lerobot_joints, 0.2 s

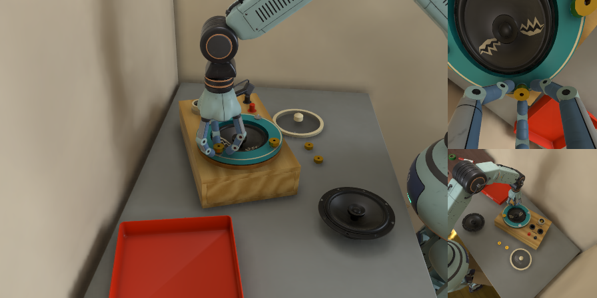R joints -16 39 84 -1 53 -103, 551 160 137, 0 0 -100, -50 87 0, 30, tips 0 -23 147, 20 11 147, -20 12 146. Torso joints 318. Base. Camera 318 918 688, 23 -78 -58, -96 -28 1
{"j1.pos": -16.1, "j2.pos": 38.6, "j3.pos": 84.1, "j4.pos": -1.4, "j5.pos": 53.0, "j6.pos": -103.0, "grip.pos": 21, "thumb_x.pos": 0.0, "thumb_y.pos": -23.0, "thumb_z.pos": 146.7, "index_x.pos": 20.2, "index_y.pos": 11.5, "index_z.pos": 147.0, "middle_x.pos": -20.0, "middle_y.pos": 11.5, "middle_z.pos": 146.4, "t1.pos": 317.9, "forward.pos": 0.0, "left.pos": 0.0, "turn_left.pos": 0.0}

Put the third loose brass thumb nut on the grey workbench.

{"j1.pos": -16.1, "j2.pos": 38.6, "j3.pos": 84.1, "j4.pos": -1.4, "j5.pos": 53.0, "j6.pos": -103.3, "grip.pos": 14, "thumb_x.pos": 0.0, "thumb_y.pos": -18.1, "thumb_z.pos": 146.7, "index_x.pos": 15.7, "index_y.pos": 8.6, "index_z.pos": 147.0, "middle_x.pos": -16.0, "middle_y.pos": 9.6, "middle_z.pos": 146.4, "t1.pos": 317.9, "forward.pos": 0.0, "left.pos": -0.1, "turn_left.pos": 0.0}
